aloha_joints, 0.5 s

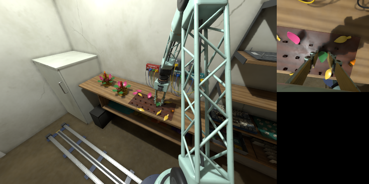R joints 22 34 118 3 30 24, 636 -241 43, -2 4 -100, -75 -66 -1, 41. Torso joints 18. Base. Head -20 37. Camera 62 181 682, 75 -27 -60, -34 -94 0
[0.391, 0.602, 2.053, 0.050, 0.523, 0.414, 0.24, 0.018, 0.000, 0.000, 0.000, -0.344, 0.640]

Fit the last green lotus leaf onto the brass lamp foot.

[0.391, 0.589, 2.049, 0.049, 0.541, 0.415, 0.22, 0.018, 0.000, 0.000, 0.000, -0.344, 0.641]
